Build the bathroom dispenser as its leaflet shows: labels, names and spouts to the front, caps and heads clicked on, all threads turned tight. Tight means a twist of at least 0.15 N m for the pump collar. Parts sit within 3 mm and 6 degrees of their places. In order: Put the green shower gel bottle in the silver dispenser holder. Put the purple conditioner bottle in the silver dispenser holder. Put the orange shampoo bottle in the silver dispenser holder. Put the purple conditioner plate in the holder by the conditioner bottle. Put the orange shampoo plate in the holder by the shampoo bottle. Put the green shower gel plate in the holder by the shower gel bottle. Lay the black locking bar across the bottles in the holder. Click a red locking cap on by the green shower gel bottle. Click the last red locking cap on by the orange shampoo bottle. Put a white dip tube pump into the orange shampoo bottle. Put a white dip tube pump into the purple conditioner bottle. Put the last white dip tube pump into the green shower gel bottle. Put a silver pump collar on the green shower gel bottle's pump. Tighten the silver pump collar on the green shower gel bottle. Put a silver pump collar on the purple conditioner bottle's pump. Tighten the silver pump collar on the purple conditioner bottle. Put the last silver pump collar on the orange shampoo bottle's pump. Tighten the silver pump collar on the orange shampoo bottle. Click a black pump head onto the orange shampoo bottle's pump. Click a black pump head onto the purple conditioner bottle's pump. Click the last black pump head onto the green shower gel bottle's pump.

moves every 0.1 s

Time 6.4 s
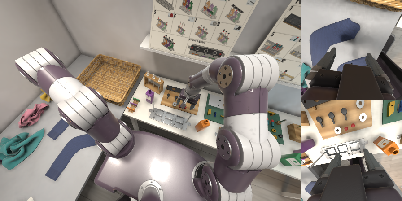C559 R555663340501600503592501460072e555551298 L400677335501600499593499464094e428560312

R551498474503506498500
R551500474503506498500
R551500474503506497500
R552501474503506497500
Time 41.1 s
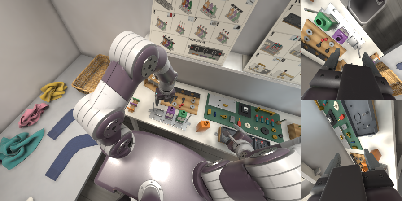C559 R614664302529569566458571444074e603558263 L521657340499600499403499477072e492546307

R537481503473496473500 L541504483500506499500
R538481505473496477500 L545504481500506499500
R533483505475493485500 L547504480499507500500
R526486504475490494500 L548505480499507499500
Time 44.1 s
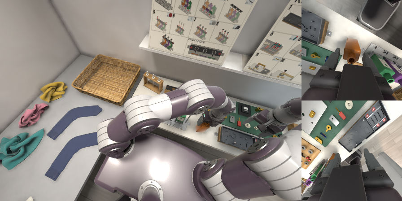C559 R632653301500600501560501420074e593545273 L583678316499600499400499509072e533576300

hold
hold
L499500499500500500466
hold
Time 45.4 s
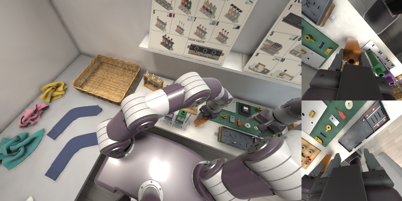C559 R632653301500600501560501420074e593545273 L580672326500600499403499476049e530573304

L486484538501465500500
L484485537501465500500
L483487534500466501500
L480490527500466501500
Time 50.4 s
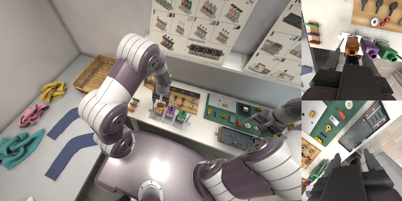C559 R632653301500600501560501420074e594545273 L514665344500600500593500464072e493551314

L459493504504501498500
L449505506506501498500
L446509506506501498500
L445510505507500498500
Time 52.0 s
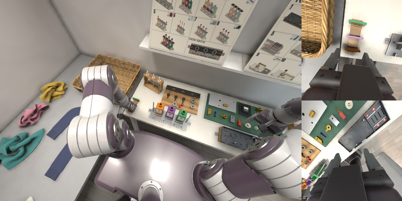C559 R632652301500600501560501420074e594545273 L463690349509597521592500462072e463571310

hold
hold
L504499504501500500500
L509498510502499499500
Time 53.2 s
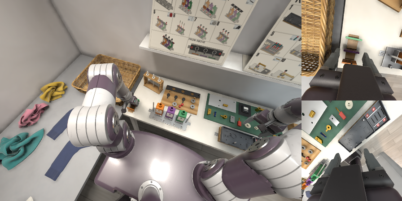C559 R632652301500600501560501420074e594545273 L468691361511596527593500463072e464573316

hold
hold
L500505500
L500510499
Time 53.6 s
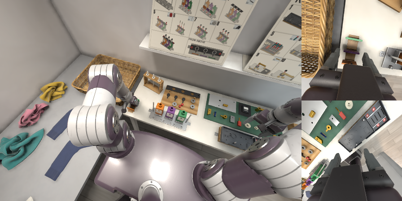C559 R632652301500600501560501420074e594545273 L468693361511596527593500463072e464574316

L500513498e499512502
Re499500499 L499513498501500499500e499512503
L499511499
L499508499
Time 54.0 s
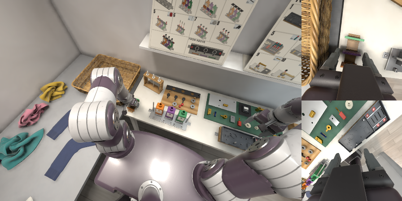C559 R632652301500600501560501420074e594544273 L468697361512595528593499463072e464579317

L500504499
hold
hold
L499500499500500500472
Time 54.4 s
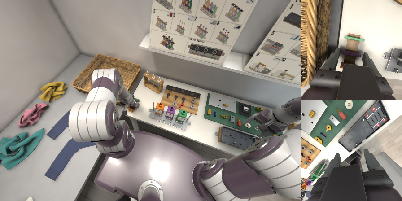C559 R632652301500600501560501420074e594544273 L468698361512595528593499463072e464580317

hold
hold
hold
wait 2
Le500498504
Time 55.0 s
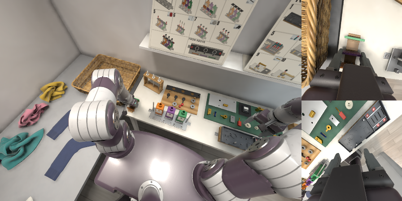C559 R632652301500600501560501420074e594544273 L468698361512595528593499463055e464580317

Re499501500 L500499499
Le499497508
Re500501499
Re500499500 Le499496512
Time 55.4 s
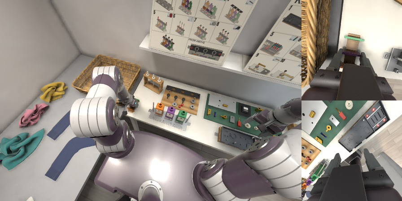C559 R632653301500600501560501420074e595544273 L468699361512595528593499463055e464579319

L499497499
L499489499499500500500
L504482496500500502500
L513477488500500506500
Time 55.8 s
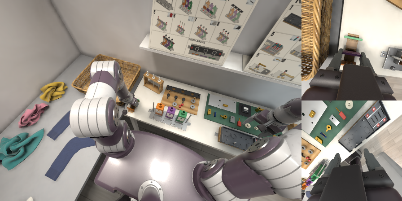C559 R632653301500600501560501420074e595545272 L470694360510595528593502463055e465575320

L524476480500500507500
L534478473500500503500
L536483473500500498500
L526490480499500496500
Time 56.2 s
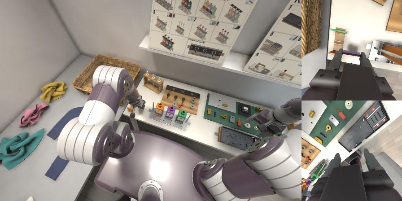C559 R632653301500600501560501420074e594545273 L482685351506596529593505464055e473568307

L516494487e506491499
Re500501499 L511496491499500497500e505492504
L511496492499500497500e505493502
Re500501500 L510495491e505492502
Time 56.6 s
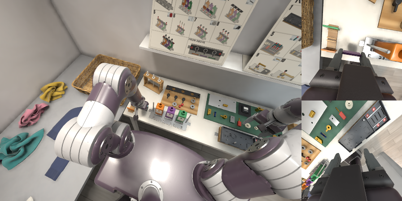C559 R632653301500600501560501420074e594545273 L488684347509596528593502464055e475565305

L511493491500500498500e505492501
Re499502499 L511495491499500498500e505493501
L521494486498500497500e509493497
Re499502499 L533492477497500496500e515490495
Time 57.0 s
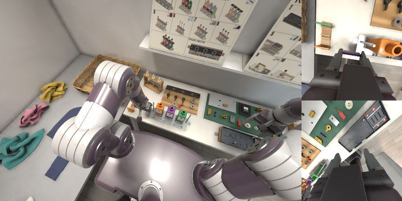C559 R632653301500600501560501420074e594545273 L495681342512596526593498464055e477562304

L544494472496500495500e520492494
L549501473496500494500
L552507478497500494500
L549517477496499496500
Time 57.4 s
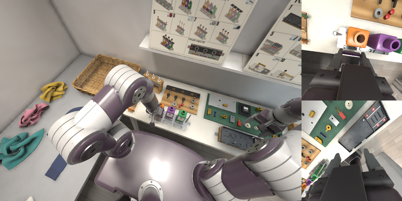C559 R632653301500600501560501420074e594545273 L514683332517597520593491465055e485563300

Re500499500 L544522479497500499500e523526493
Re500499500 L538523482500501501500e525525495
Re500499500 L525520488503500503500e526519498
L512515495506500505500e523512498
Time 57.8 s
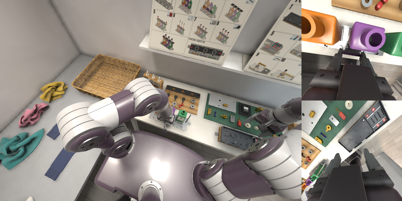C559 R632652301500600501560501420074e594545273 L528691326513597521594495465055e494572297

Re500500500 L506510500508500504500e517510497
L503504501506500502500
hold
hold
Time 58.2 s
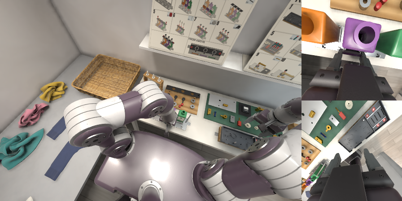C559 R632652301500600501560501420074e594545273 L529693326509596527594501465055e499575297

hold
hold
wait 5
L499500500
L500502500500500499500
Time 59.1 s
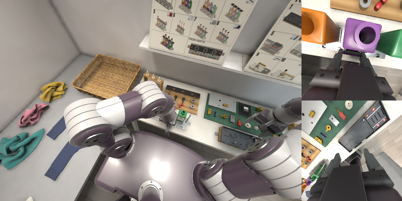C559 R632652301500600501560501420074e594545273 L529694326509596527594501465055e499575297

L501504499501500498500e501504500
L501505499
L500504499
L499502500
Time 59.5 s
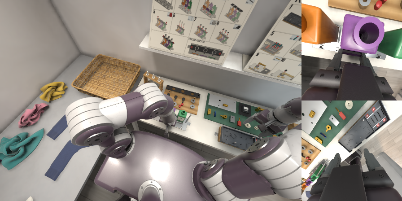C559 R632652301500600501560501420074e594545273 L530696326511596527594500465055e500577297

hold
hold
hold
L500503500
L500507500
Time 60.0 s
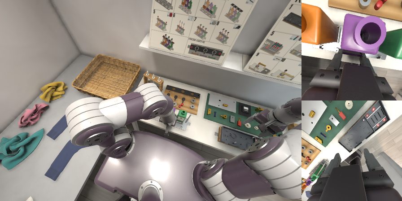C559 R632652301500600501560501420074e594545273 L530696326511596527594499465055e500578297

L499506499
L499501499500500499500
hold
hold
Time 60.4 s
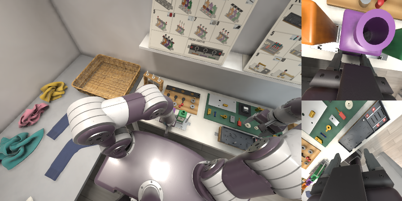C559 R632652301500600501560501420074e594545273 L530698326511596527594499465055e500579297

L499500500500500500510
L499500500500500500508
hold
hold
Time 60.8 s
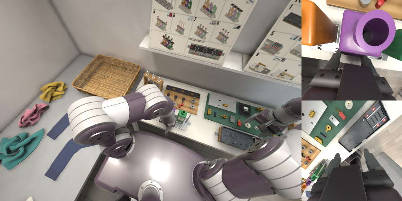C559 R632652301500600501560501420074e594545273 L530698326511596527594499465063e500579297

hold
hold
Re500499500 L499491499e503490502
Re499499500 L499481500e504480502
Re500501500 L499468500e504467502
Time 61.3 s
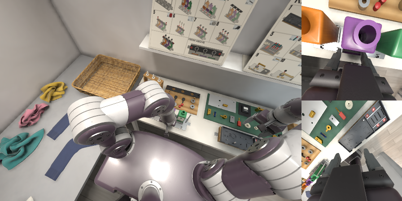C559 R632653301500600501560501420074e594545273 L530694326511596527594499465063e501576298

L499458500
L499450500
R498499499500500500500 L501448500500500500500
L511454503500503497500
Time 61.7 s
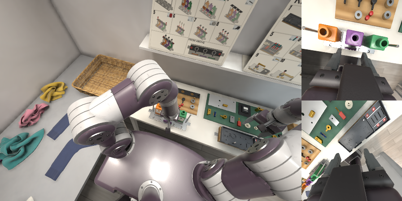C559 R632653301500600501560501420074e594545273 L530673326513595527593498464063e500557297

L524462507499506493500
L539472510496510489500
L546481510494513488500
L539486508493514491500
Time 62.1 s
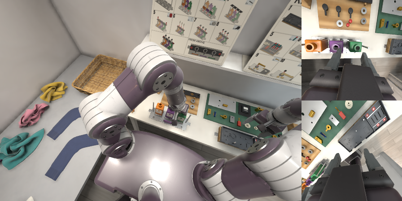C559 R632653301500600501560501420074e594545273 L546663330530594519585482451063e501548301

L527489506493514495500
L520491504493513497500
L512494504493512499500
L500496508494511504500
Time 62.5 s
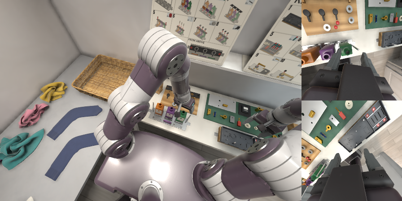C559 R632653301500600501560501420074e593545273 L553660332533594503575475439063e507545309

L489497512495510509500
L483498515496508511500
L477499520498507514500
L469500526501506518500
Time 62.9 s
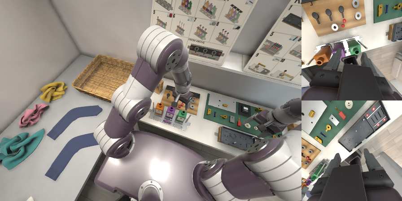C559 R632653301500600501560501420074e594545273 L545659339516599495571485431063e506546314

L469499527503504517500
L476498521504502513500
L486498512503501507500
L494499504502500503500
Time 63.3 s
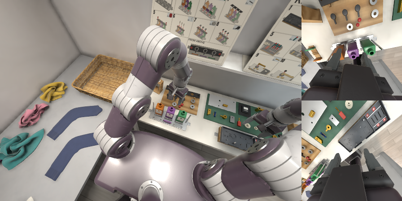C559 R632653301500600501560501420074e594545272 L537659347500600499570499429063e505548316

hold
hold
hold
L498499499500500500509
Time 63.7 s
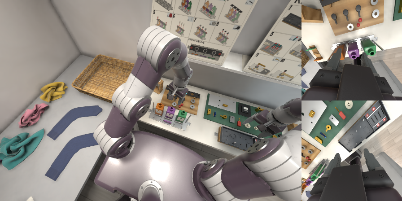C559 R632653301500600501560501420074e594545273 L537659347499600499571500429063e506548316

L491501497501499499500
L482504495501498498500
L469507492502495497500
L458510489504493497500
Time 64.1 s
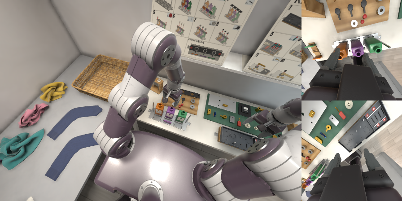C559 R632653301500600501560501420074e594545272 L528661345503600502574499433072e502546316

L451512487505492497500
L448513487505492496500
L446513489505492497500e477498506
L445513494506492498500
